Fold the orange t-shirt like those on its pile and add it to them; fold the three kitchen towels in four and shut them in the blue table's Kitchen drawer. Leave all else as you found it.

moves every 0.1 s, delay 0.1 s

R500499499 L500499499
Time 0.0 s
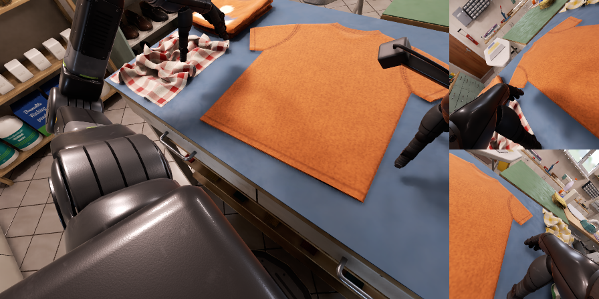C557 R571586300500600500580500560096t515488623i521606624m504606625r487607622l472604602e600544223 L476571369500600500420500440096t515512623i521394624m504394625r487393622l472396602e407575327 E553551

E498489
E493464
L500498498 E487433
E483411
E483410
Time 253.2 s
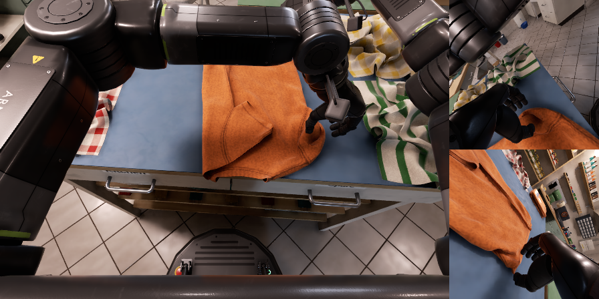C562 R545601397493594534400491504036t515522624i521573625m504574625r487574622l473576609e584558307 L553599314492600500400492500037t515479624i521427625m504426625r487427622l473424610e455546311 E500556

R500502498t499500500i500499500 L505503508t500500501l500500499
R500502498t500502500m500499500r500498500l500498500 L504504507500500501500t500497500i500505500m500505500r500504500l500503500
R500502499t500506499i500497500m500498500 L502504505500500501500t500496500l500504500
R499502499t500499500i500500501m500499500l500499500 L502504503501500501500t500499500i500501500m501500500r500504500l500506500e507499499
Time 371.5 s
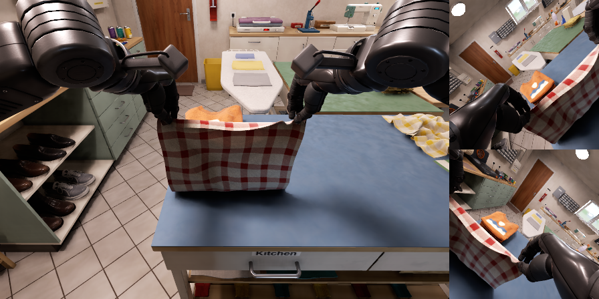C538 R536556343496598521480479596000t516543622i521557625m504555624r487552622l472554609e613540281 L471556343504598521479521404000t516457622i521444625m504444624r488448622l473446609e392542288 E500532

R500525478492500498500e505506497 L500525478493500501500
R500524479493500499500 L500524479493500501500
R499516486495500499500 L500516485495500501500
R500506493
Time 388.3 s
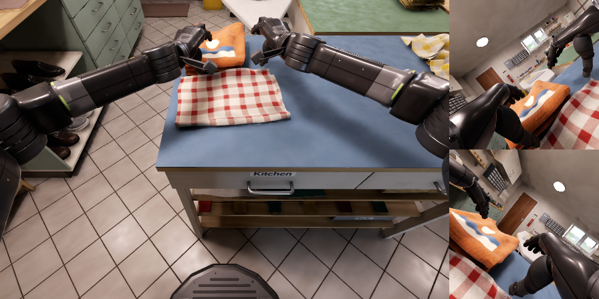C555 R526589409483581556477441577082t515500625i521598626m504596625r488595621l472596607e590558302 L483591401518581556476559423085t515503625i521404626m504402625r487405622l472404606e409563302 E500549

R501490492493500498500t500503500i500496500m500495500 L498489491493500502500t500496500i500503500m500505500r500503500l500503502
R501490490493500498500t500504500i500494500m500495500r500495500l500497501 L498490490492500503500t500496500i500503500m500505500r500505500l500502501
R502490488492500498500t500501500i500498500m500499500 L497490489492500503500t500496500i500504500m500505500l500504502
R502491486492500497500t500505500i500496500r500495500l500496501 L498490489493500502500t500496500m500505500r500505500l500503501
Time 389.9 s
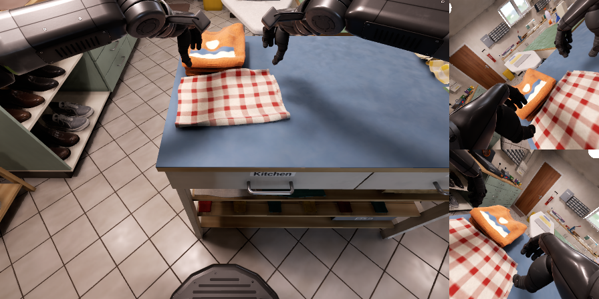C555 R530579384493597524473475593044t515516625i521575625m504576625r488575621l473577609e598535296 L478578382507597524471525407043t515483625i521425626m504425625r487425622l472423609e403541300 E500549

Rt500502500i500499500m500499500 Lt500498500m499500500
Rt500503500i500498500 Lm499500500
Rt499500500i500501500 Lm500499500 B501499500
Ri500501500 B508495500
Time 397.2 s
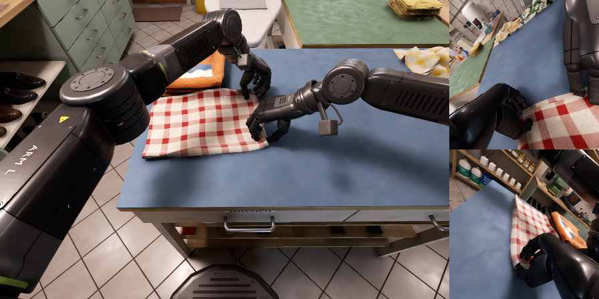C555 R524609335493600502404493528016t516534622i521563624m504566625r487563621l472565609e613551285 L520609377494600498405494469025t515473624i521433625m504432625r488432622l472430609e454557310 E500549

Rt500503500i500498500m500498500 L497501497t501492498i500503499m500502499
R497499499t500503500i500497500m500498500r500498500l500498500 L496501497t501487497i500507498m500503499r500505500l500505500
R497499499t500505499i500497499m500497499l500498500 L496501498
R497499500t500505498i500496499r500498500l500498500 L496500498
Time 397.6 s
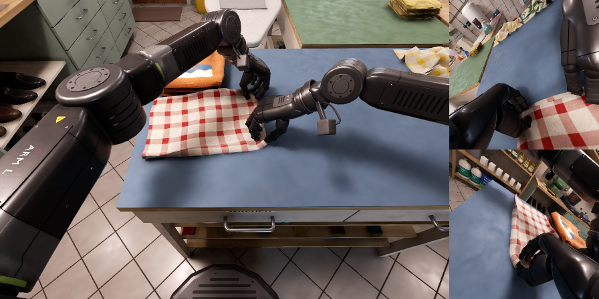C555 R523609336493600502404493528011t516536622i521561624m504564625r487561621l472563609e613551286 L519609376494600498405493469009t516462622i521439624m504435624r488438622l472436609e453558310 E500549

R497499500t500505499m500497500r500498500l500498500 L496499498t500497499i500502500m500502500r500501500l500501500
R497499500i500497500m500498500 L496499498t500498500i500502500r500501500l500502500
R496499499t501503500 L496499498t500498500m500502500r500502500
R496499499t501504499i500497500m500498500r500498500l500498500 L497499498t500498500i500502500m500502500l501502500
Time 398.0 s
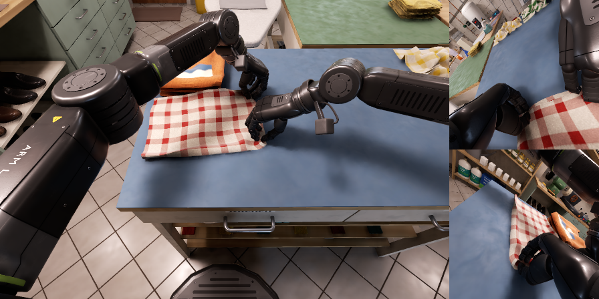C555 R523609336493600502404493528004t515540622i521558624m504561624r487559621l472561609e612551286 L518609376493600498405493469004t516458621i521441624m504437624r488440622l472438609e451558310 E500549

Ri500497499m500498500 L497499498t500498500i500502500m500502500r500502500l501502500
R497499500t501504499i499496499m500497500r500498500l500498500 L497499498t500498500i500502500m500502500r500502500
R497500500r500498500l500498500 Lt500497500i500503500m500502500r500502500l500502500
L497499499t500497499r500502500l500502500
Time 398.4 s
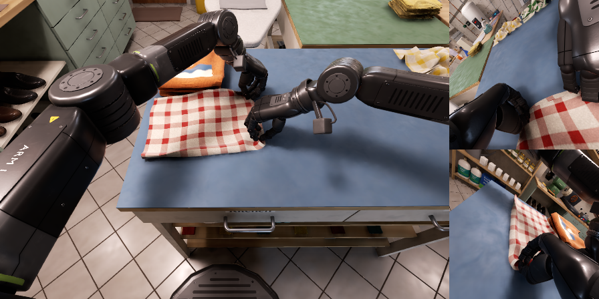C555 R522609336493600502404493527000t515543621i521557624m504558624r487556621l472558609e612551287 L517609376493600498405493469000t516456621i521443624m504440624r488442622l473440609e450558310 E500549

R498500499t501503499i500496499m500499500r500498500 Lt500497499i500503499m500502500r500502500l500502500
Rm500499500l501499500 Lt500497499i500503499m500503500r500502500l500502500
L499499498r500502500
Rt502504499i500496499
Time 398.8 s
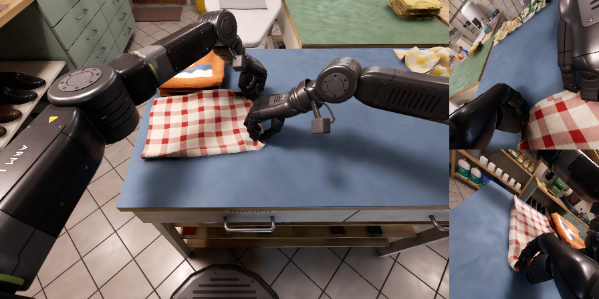C555 R521609336493600502404493528000t515542621i521556624m504557624r487555621l473557609e611551287 L517609376493600498405493469000t516455621i521444624m504443624r488444622l473442609e450558310 E500549

Rl500499500 Li500503499r500501500l500501500
R498500499m500499500 L498499499r500501500
Rr500499500 Lt501497499l500501500
Ri500496499l500499500
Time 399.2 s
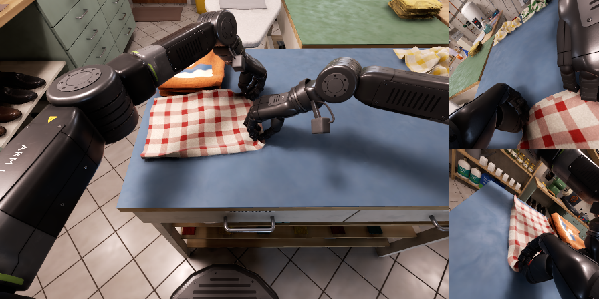C555 R521609336493600502404492528000t515543622i521556624m504556624r487554621l473556609e611551287 L517609376493600498405493469000t516455621i521444624m504443624r488446622l473443609e450558310 E500549

R499500499t501505499
L499499498
Ri499495498m500499500r500499500 Li500503499
Rl500499500
Rt502505498 Lm500501499
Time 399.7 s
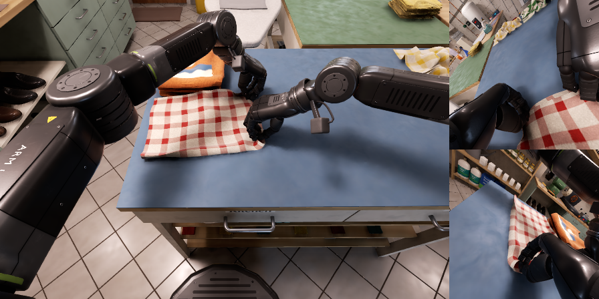C555 R521609336493600502404492528000t514543622i520556625m504556624r487553621l473554609e611551287 L517609376493600498405493469000t516454621i521444624m504444624r488446622l473444609e449558310 E500549

Rm500499500
Lm500501500
hold
hold
Ll500501500
Li499504499
L498499499
Lr500501500
Lt500497499
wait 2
R497495498499500499500 L496494498
R494490498499500498500 L494489498501500499500
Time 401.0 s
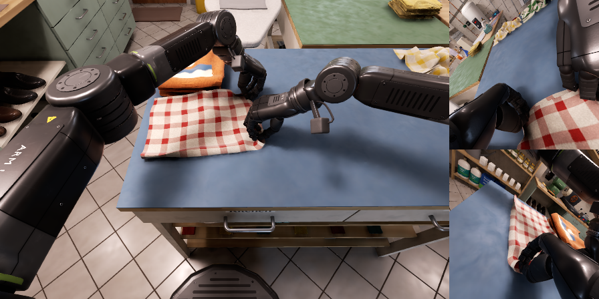C555 R521609336493600502404493528000t514543622i520556625m504556624r487553621l473554609e611550288 L517609376494600498405493469000t515454621i521445624m504444624r488447622l473445609e449558310 E500549

R492486497 L492485498501500498500
R492484497500500498500 L492485498501500497500m500501500
R493484497500500497500 L492485498t500507503i500499501m500500501r500502500l500502500
R493485498i500495499 L493485498501500498500t500504503i500501501m500503501r500505500l500505500
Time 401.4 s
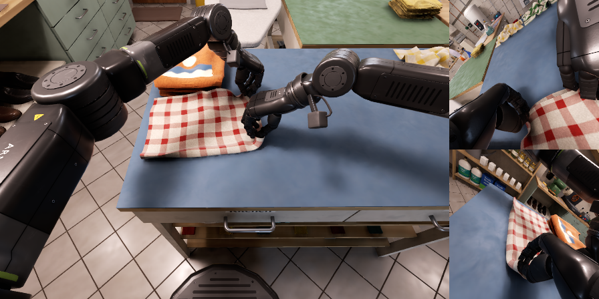C555 R519604335496600501404495528000t515544622i520556624m504555624r487553621l473554609e609547289 L514604375496600499405496469000t515455621i521444624m504444624r488447622l473445609e443556310 E500549

R493485498500500498500 L493485498501500498500i500502501m500503501r500505500
R492486497499499498500 L493485498501500498500t500498501i500504500m500505500r500504500l500504500
R492485497499499498500i500495498m500499500r500499500 L493485498500500498500t500496501i500505500m500505500
R493487498499500498500 L493487498500500498500t500496500i500505500m500505500
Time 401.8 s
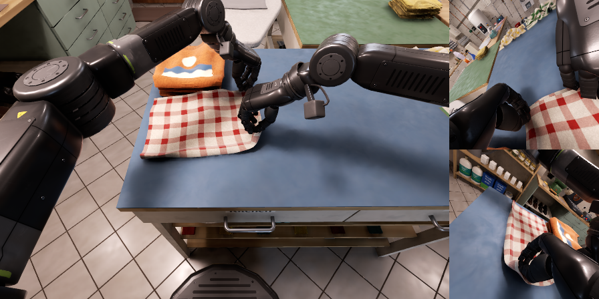C555 R516599335499600500404499527000t514544621i521555625m504555624r487553621l473554609e607544291 L512599375498600500405498469000t515458624i521446626m504448625r487452622l472450609e439555310 E500549

R496492498l500499500 Li500503499m500501500r500497500l500497500
Lt500498499
Lt500498499
Rt501504499
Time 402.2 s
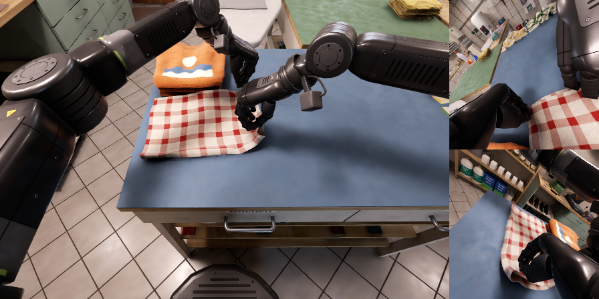C555 R515596334500600500404500527000t515545621i521554624m504554624r487552621l472554609e606543291 L511597375500600500405500469000t514460625i521450625m504450626r488450622l472448609e438554310 E500549

Rt500491503i500503501m500502501 Lt501496499
Rt500496503i500499501m500498501r500495500l500495500 Li501500500
Ri500498501m500497501r500499500l500499500
Rt500502501i500496500
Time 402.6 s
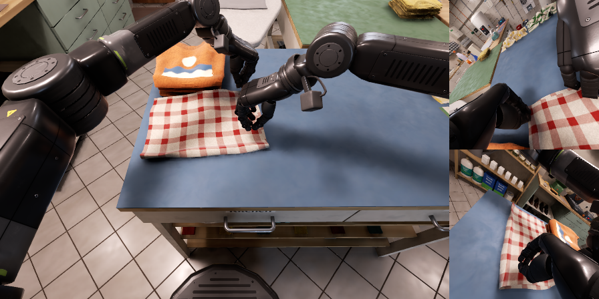C555 R515596334500600500404500527000t515540624i521555625m504554625r487550622l472551609e606543291 L511597375500600500405500469000t514460625i521450625m504450626r487449622l472447609e438554310 E500549

Rt500501500i500499500m499500500
Rt501507498i500496499m500499499
Rt501512496i499494498m500497499l500501500
Rt502513495i499493497
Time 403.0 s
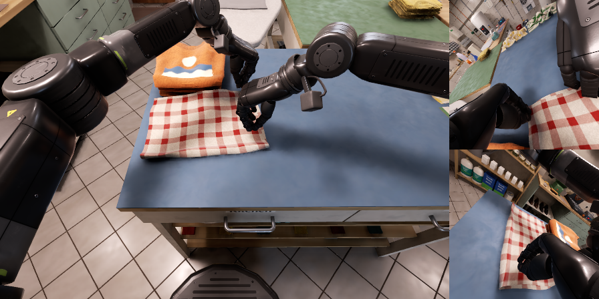C555 R515596334500600500404500527000t515543624i521552626m504552625r487551621l472552609e606543291 L511597375500600500405500469000t515460625i522450625m504450626r487449622l472447609e438554310 E500549

Rt501502499i500498499m500499500 Lt500497499i500499500
Ri500497499
Rt501502500i500497499
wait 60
Rt500502499
hold
hold
Rt501503499
hold
